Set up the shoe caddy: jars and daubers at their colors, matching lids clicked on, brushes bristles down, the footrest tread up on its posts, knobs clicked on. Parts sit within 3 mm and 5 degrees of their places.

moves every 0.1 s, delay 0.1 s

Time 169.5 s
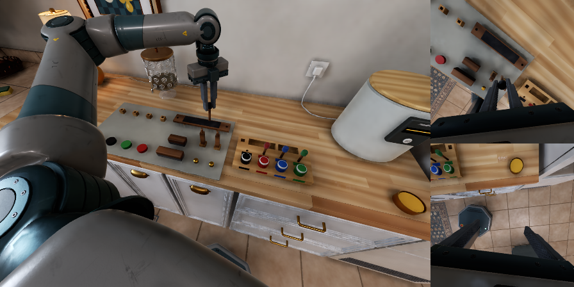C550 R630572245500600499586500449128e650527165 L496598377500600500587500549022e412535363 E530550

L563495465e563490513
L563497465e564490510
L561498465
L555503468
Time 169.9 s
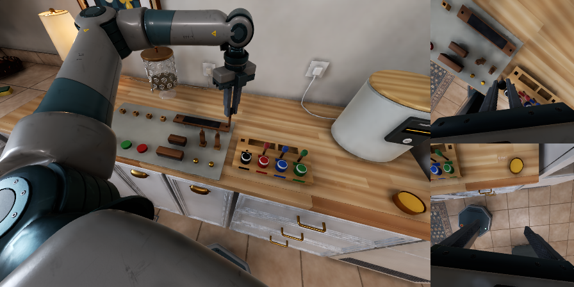C550 R630572245500600499586500449128e650527165 L517596366500600500587500549022e432532368 E530550

L547507473
L532512481
L519513489
L507510494
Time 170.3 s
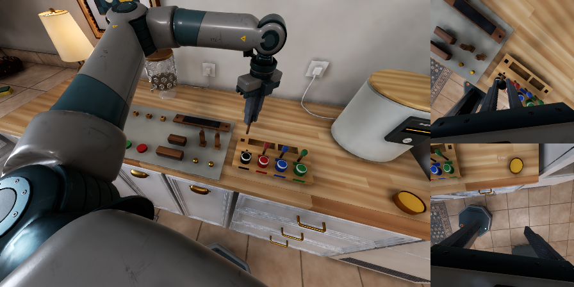C550 R630572245500600500586500449128e649527165 L533599356500600500587500549022e450531369 E530550

hold
L499502499
hold
hold
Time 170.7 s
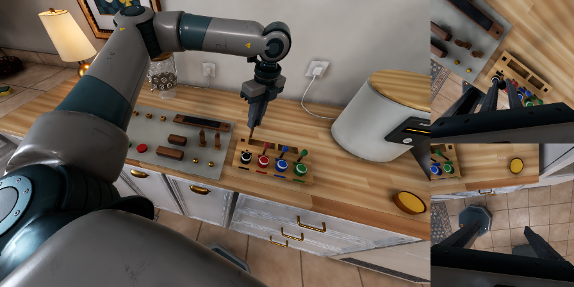C550 R630572245500600500586500449128e650527165 L535601355500600500587500549022e451532369 E530550

hold
hold
hold
L497499500
hold
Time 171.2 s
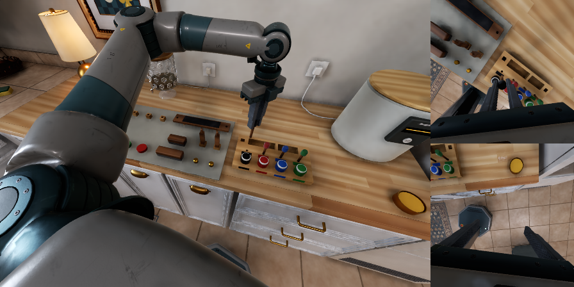C550 R630572245500600500586500449128e650527165 L535601356500600500587500549022e451532369 E530550

L497499500
hold
hold
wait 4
L499507500
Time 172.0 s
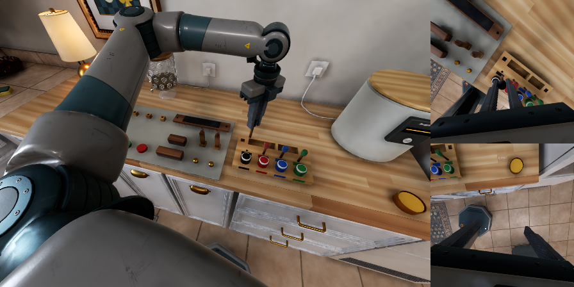C550 R630572245500600500586500449128e650527165 L535601356500600500587500549022e450532369 E530550

L499517499
L499532499
L499543499
L499548499e505525503
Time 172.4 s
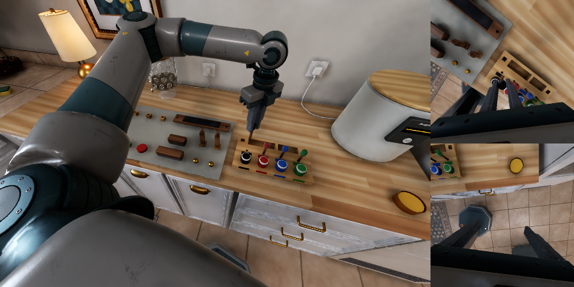C550 R630572245500600500586500449128e650527165 L535609356500600500587500549022e451537370 E530550

L498547499
L498539499
L498532499
L499524499
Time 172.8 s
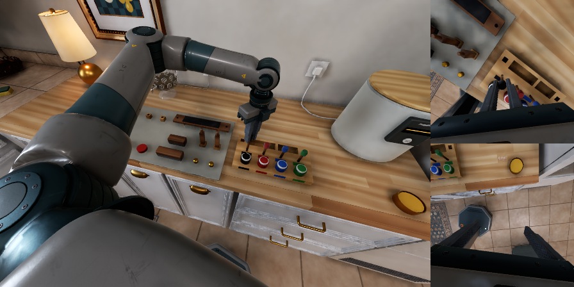C550 R630572245500600500586500449128e650527165 L535622356500600500587500549022e451543371 E530550

L498519499
L499512500
hold
hold
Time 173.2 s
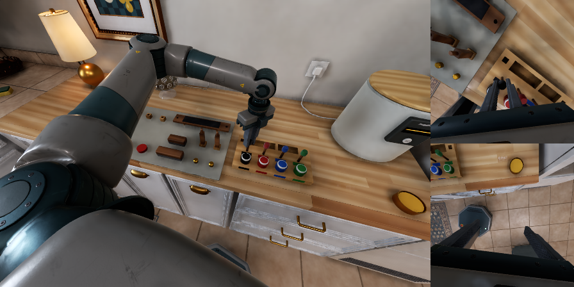C550 R630572245500600500586500449128e650527165 L535628356500600500587500549022e452547371 E530550

hold
hold
L498501500500500500540
L498501500500500500540
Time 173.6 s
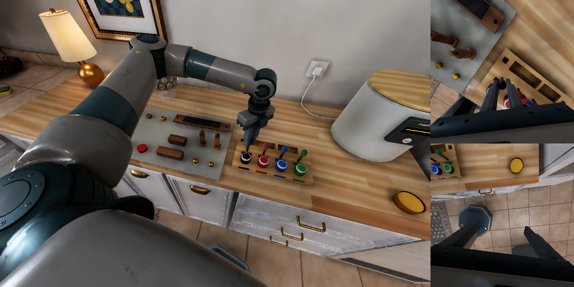C550 R630573245500600500586500449128e650527165 L535628356500600500587500549023e452547371 E530550

L499501500500500500527
L499499499
L499497499
L499491499
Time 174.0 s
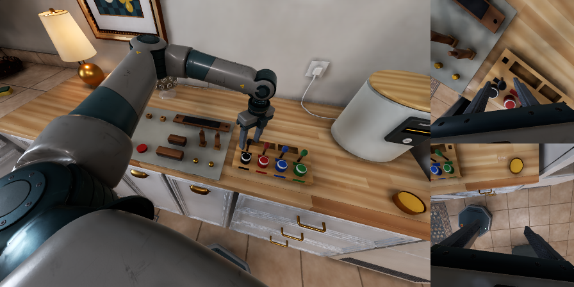C550 R630572245500600500586500449128e650527165 L535628356500600500587500549064e452548371 E530550

L498482500
L495472500
L488465500
L473468502
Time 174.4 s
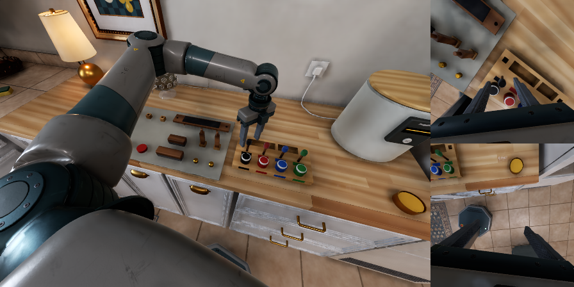C550 R630573245499600500586500449128e650527165 L534621356500600500587500549064e450544371 E530550

L456475503
L440485505e441492495
L429491506e431496491
L424495506e426497486
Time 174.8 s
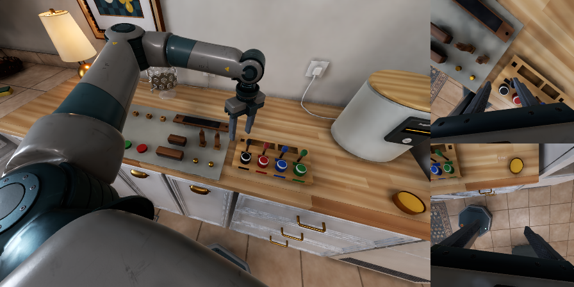C550 R630573245499600500586500449128e649527165 L521615357500600500587500549064e439541370 E530550

L422498506
L422498506
L422499505
L422501505
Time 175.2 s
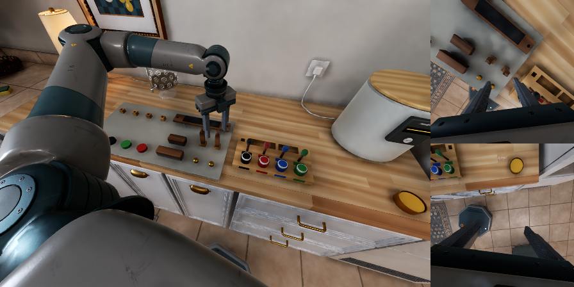C550 R630572245499600500586500449128e650527165 L494614360501600500587499549064e409541363 E530550

L422503505
L422506506e430510458
L423507506
L423509506
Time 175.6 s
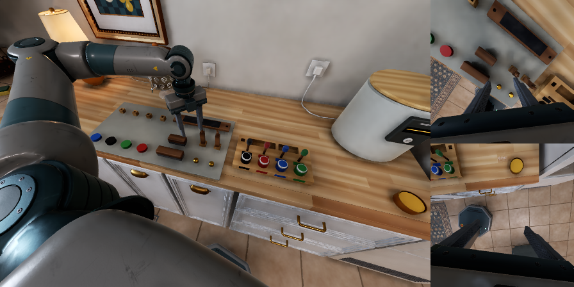C550 R631572245499600500586500449128e650527165 L473615362501600500587499549064e391544354 E530550

L423511506
L423512506
L423513506
L424514505
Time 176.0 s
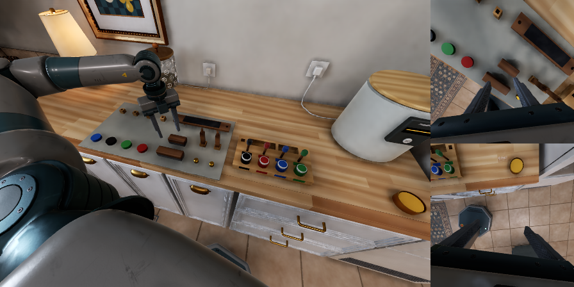C550 R631572245499600500586500449128e650527165 L449619364501600500587499549064e371549337 E530550

L424514505
L424514505
L424514505
L424515505e476509450
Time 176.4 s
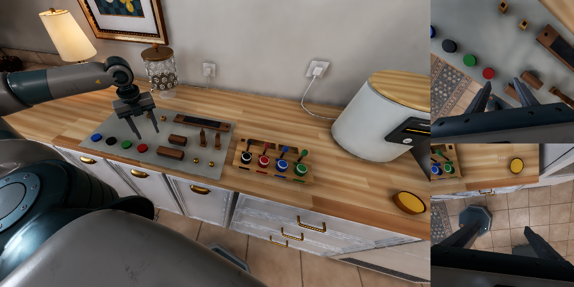C550 R631572245500600500586500449128e650527166 L425624366501600500587500549064e357553319 E530550

L426516505e480509455
L433518505e485508463
L443521504e489505471
L460521502e493502481
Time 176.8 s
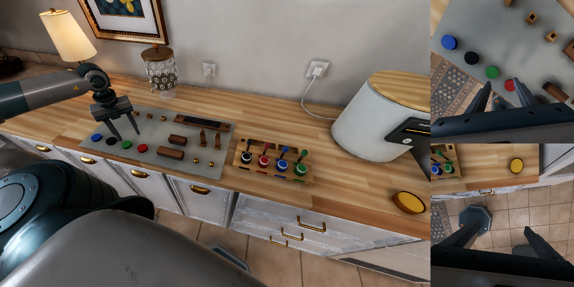C550 R631572245500600500586500449128e651527166 L403629369501600500587499549064e350556303 E530550

L475519501e497501491
L488512500e499500497
L495506500e500502499
Le500501500
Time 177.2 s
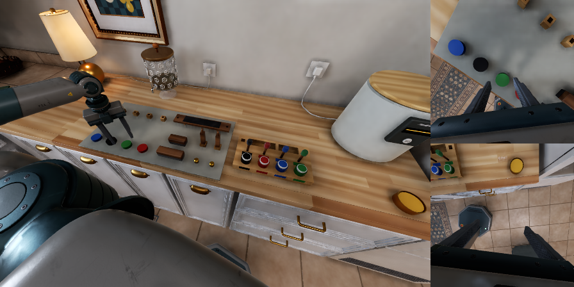C550 R631572245500600500586500449128e651527166 L394635369500600500587500549064e348556299 E530550

hold
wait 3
L501499499
L502499498
hold
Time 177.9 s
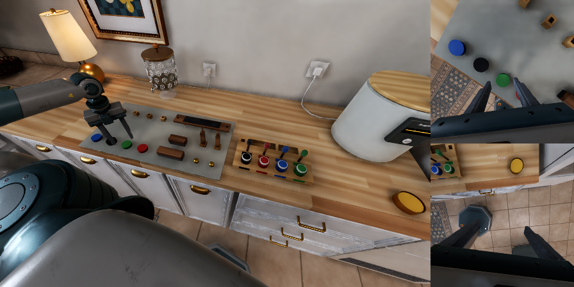C550 R631573245500600500586500449128e651527166 L394636369500600500587500549064e348557299 E530550

hold
hold
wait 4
L500504499
L501510499
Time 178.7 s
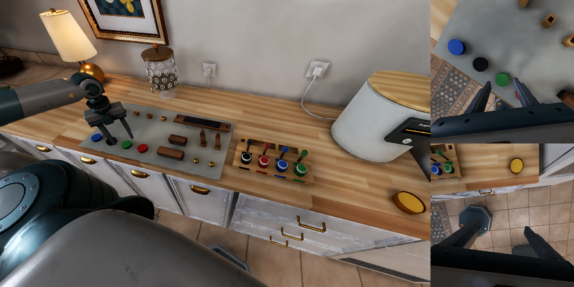C550 R631573245500600500586500449128e651527166 L395636369500600500587500549064e348557299 E530550

L501518499
L500522499
L500521499
L499517499
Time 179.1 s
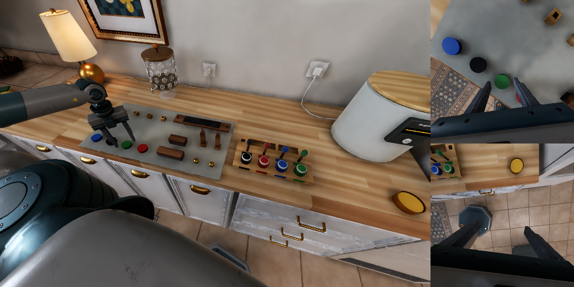C550 R631573245500600500586500449128e650527166 L395641369500600500587500549064e348556300 E530550

L500510499
hold
hold
hold
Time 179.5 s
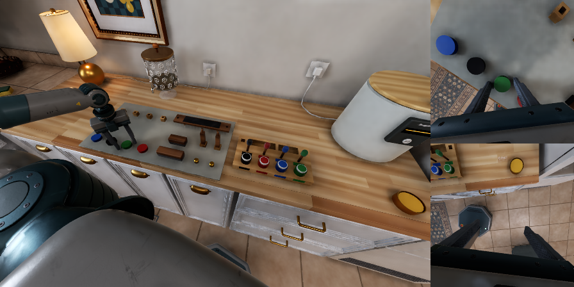C550 R631573245500600500586500449128e651527166 L395645369500600500587500549064e349556301 E530550

hold
L500499499501500500460
L500499499501500500460
L500499499500500500460
L500499499500500500490
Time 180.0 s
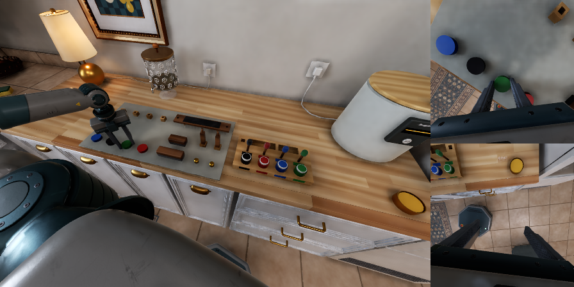C550 R631573245500600500586500449128e651527166 L395645369500600500587500549044e349556300 E530550

L500495499500500500490
L500487499500500500490
L502478499e498503495
L508469498
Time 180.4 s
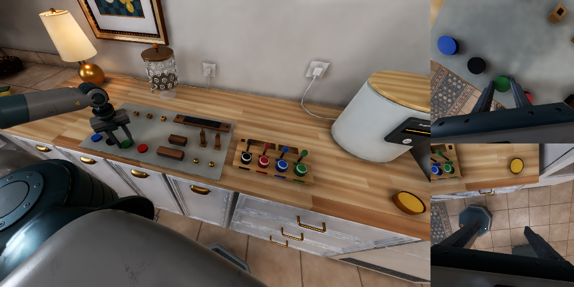C550 R631573245500600499586500449128e651527166 L395643369500600500587500549044e349556300 E530550

L521467496
L538468493
L554473491
L566478490
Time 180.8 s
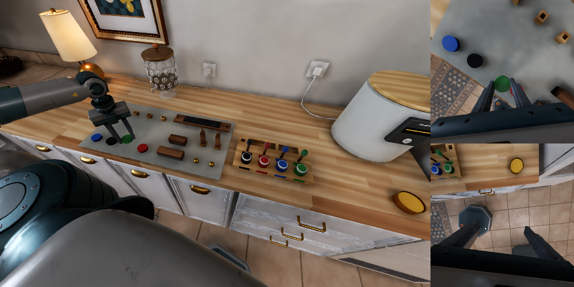C550 R631572245500600500586500449128e651527166 L402633368500600500587500549044e349556301 E530550

L572482488
L574484487
L575485487
L575486486
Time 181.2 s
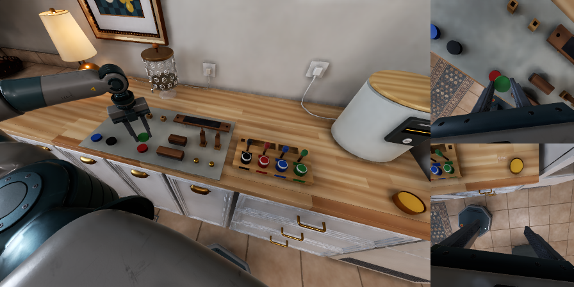C550 R631572245500600499586500449128e650527166 L427627364499600500587500549044e357553318 E530550

L575486486
Re500499500 L575485486e545488558
L575485486e551486559
L575485486e557482558
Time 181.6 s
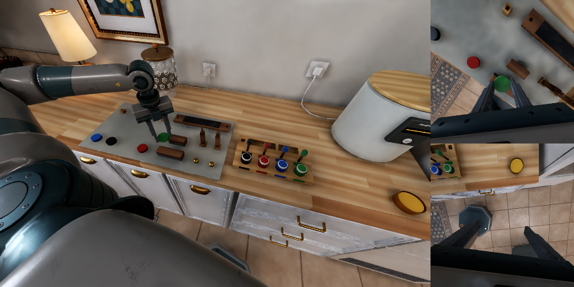C550 R631572245500600499586500449128e650527166 L448623360499600500587500549044e366551331 E530550

L574485485
L574486485
L574486484
L575487484e576485545
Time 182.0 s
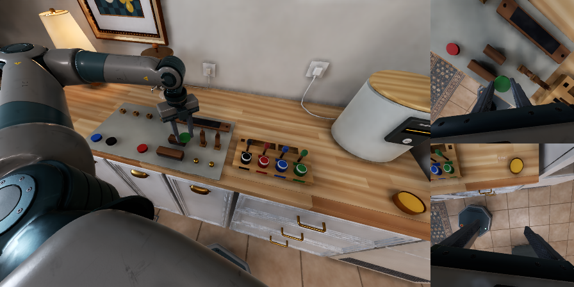C550 R631573245500600499586500449128e650527165 L472619356499600500587501549044e385546349 E530550

L575488484e578486540
L575489483e581484534
L575490483
L575492483
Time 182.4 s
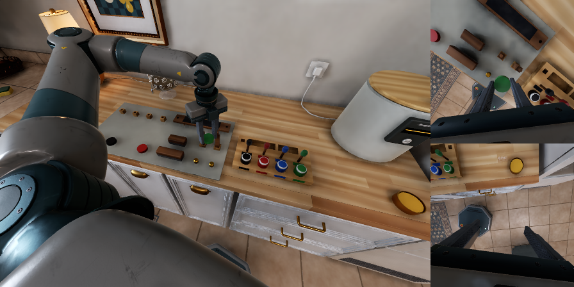C550 R630573245500600499586500449128e650527165 L496615351499600500587501549044e409541363 E530550

L575493482
L574496482
L574497481e581495508
L574497481e582494502
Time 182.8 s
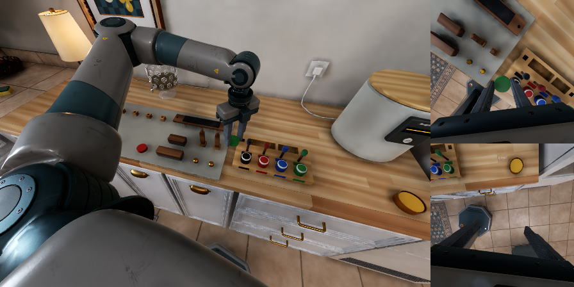C550 R630572245500600499586500449128e650527165 L519613346499600500587501549044e435538369 E530550

L574497480
L573498480
L573498480
L573498480
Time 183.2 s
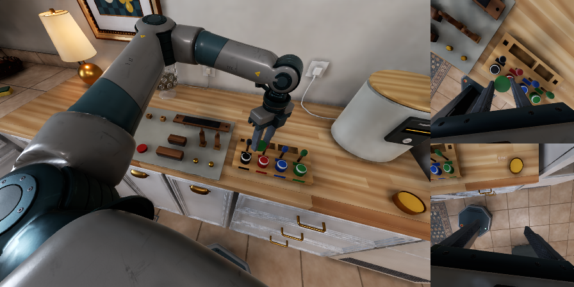C550 R630573245500600499586500449128e649527165 L543613340499600500587501549044e461536369 E530550

L573498480
L573498480
L570501481e568503474
L563505483
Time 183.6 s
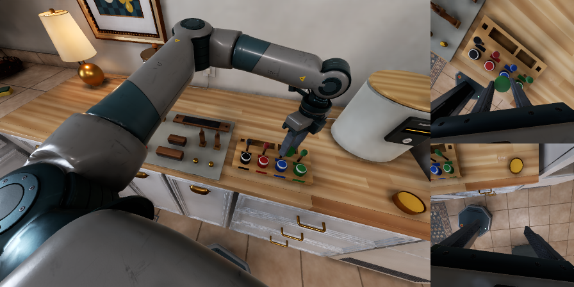C550 R630573245500600499586500449128e649527165 L567612333499600499587501549044e485537364 E530550

L549510487
L531514492
L515513496
hold
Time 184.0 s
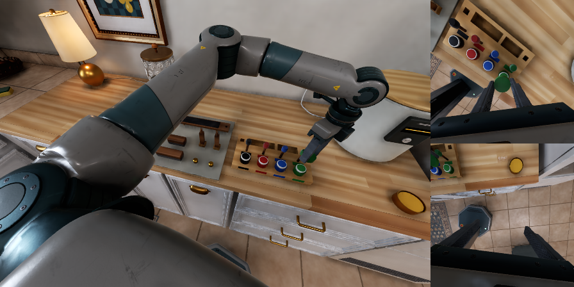C550 R630573245500600500586500449128e649527166 L582616329499600500587501549044e501539357 E530550

L501503500
hold
hold
hold
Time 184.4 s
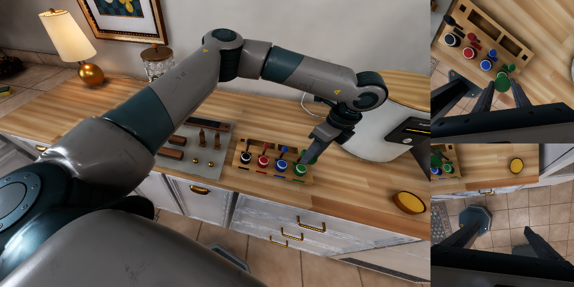C550 R630572245500600500586500449128e649527165 L583617329500600500587500549044e503541356 E530550

hold
hold
L497499500
L496499500
L496499500
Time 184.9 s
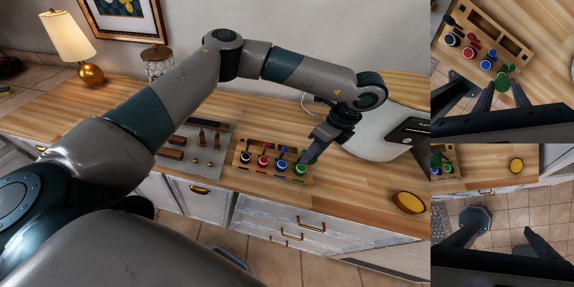C550 R630572245500600500586500449128e649527165 L583617329500600500587500549044e503541356 E530550

hold
hold
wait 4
L499507500
L499515499
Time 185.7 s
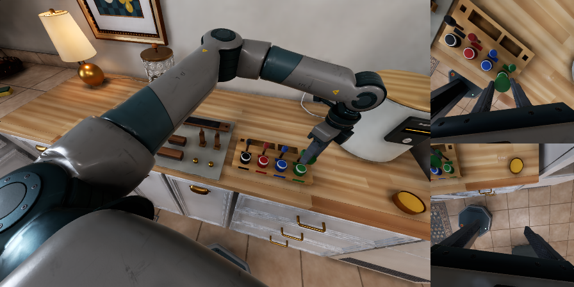C550 R630572245500600500586500449128e649527165 L583617329500600500587500549044e502541356 E530550

L499528499
L498535499
L498534499
L499528499
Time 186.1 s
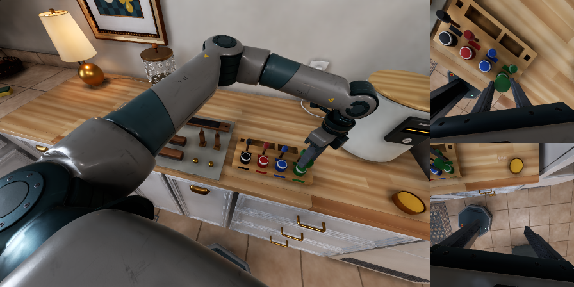C550 R630572245500600500586500449128e649527165 L583626329500600500587500549044e503547356 E530550

L499520499501499499500
L498514500
L498508499
hold
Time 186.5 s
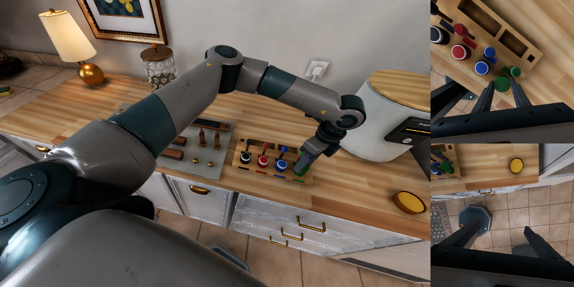C550 R630572245500600500586500449128e649527165 L583633329500600500587500550044e503550356 E530550

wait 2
L498503500
L498506500
L498509500
L498510500
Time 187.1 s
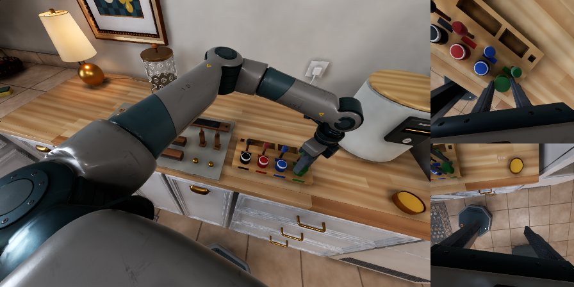C550 R630572245500600500586500449128e649527166 L583634329501600501587499550044e503551357 E530550

L498510500
hold
hold
L498503500
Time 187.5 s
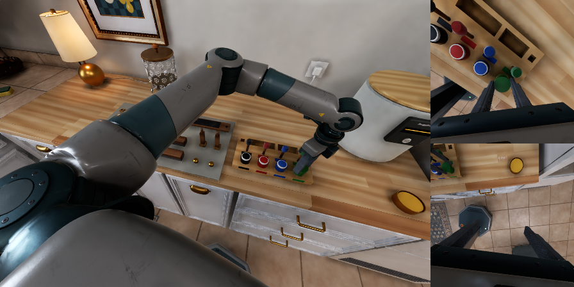C550 R630573245500600500586500449128e650527166 L583634330501600501587499550044e504551357 E530550

L498496500
L498490500
L498485499
L498483499
L498486499
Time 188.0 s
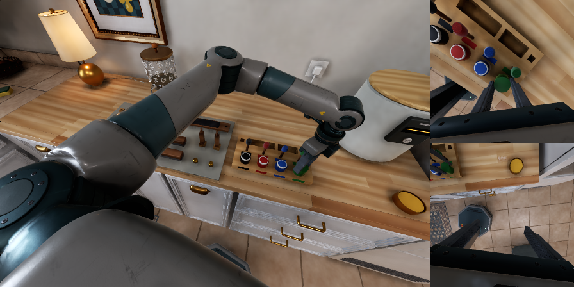C550 R630572245499600499586500449128e649526165 L583632329500600500587500550044e503550356 E530550

L498491499
hold
hold
hold
